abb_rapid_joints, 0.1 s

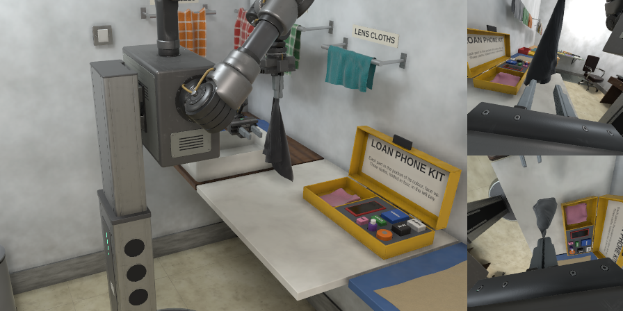R joints 135 -7 -107 98 -71 43 -79, 421 7 1177, 0 -16 -99, 100 1 -1, 2. L joints 68 61 -113 109 12 40 -124, 420 167 978, 1 -100 -6, -100 -1 0, 35. Torso joints 770. Base. Camera -403 -1389 1648, 39 83 -39, 90 -43 1
T_ROB_R: MoveAbsJ [134.8,-7.2,-107.5,97.8,-71.0,43.3,-79.4], vmax, fine, tool0;
T_ROB_R: g_MoveTo 1.8;
T_ROB_L: MoveAbsJ [68.4,60.7,-113.2,109.5,11.6,39.7,-123.9], vmax, fine, tool0;
T_ROB_L: g_MoveTo 35.3;
Set_torso [770.0];
Set_base [0.0,0.0,0.0];

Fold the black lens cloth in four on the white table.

T_ROB_R: MoveAbsJ [134.9,-7.5,-107.6,97.7,-71.3,43.5,-79.5], vmax, fine, tool0;
T_ROB_R: g_MoveTo 0.0;
T_ROB_L: MoveAbsJ [66.7,60.2,-112.8,108.5,13.6,40.9,-124.1], vmax, fine, tool0;
